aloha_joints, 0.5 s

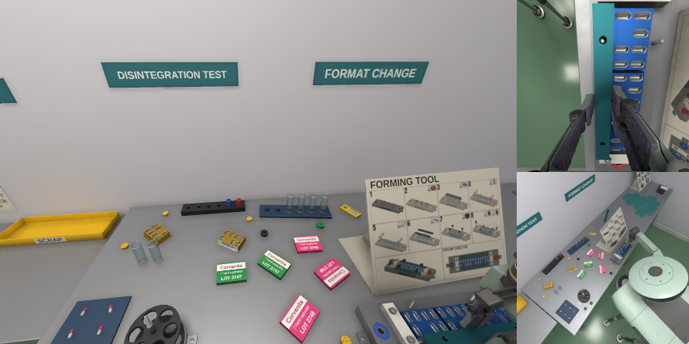R joints 107 99 -80 104 -78 97 -107, 511 -392 73, 0 0 -100, 96 26 0, 24. Torso joints 605. Base. Camera 246 15 541, 86 14 -49, 16 -99 0
[1.869, 1.736, -1.401, 1.819, -1.368, 1.692, -1.863, 0.20, 0.605, 0.000, 0.000, 0.000]

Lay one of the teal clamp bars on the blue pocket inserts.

[1.871, 1.723, -1.416, 1.828, -1.383, 1.680, -1.859, 0.15, 0.605, 0.000, 0.000, 0.000]
